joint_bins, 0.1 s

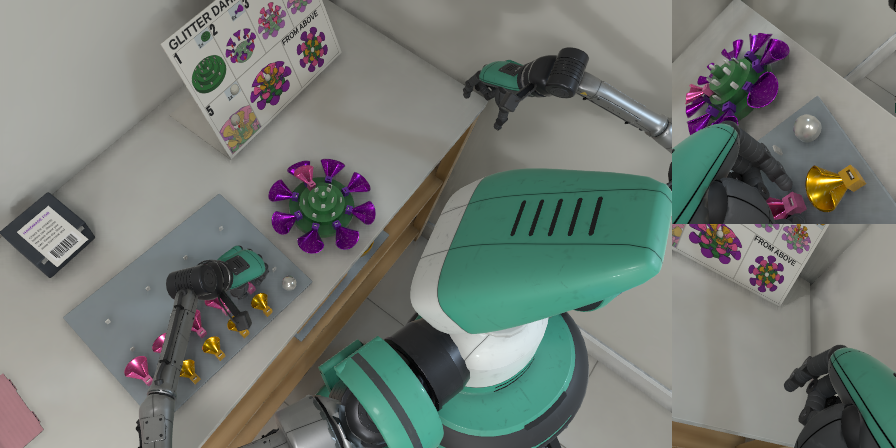R joints 105 103 -66 138 -92 80 -143, 388 -331 1032, -1 -1 -100, 100 -1 -1, 52, tips 15 1 125, 15 92 126, 6 43 74, -10 40 66, -22 39 59. L joints 116 81 -120 122 113 -50 -53, 400 216 831, 0 0 -100, -17 98 0, 12, tips 15 -28 125, 15 -66 126, 6 -43 74, -10 -40 66, -22 -39 60. Torso joints 190. Camera 27 384 1938, 31 -32 -89, -59 -80 8

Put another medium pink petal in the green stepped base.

128 128 128 128 128 128 128 137 128 128 128 128 128 128 128 128 128 128 128 128 128 128 128 127 128 128 128 128 129 128 31 128 128 128 128 128 128 128 128 128 128 128 128 128 128 128 128
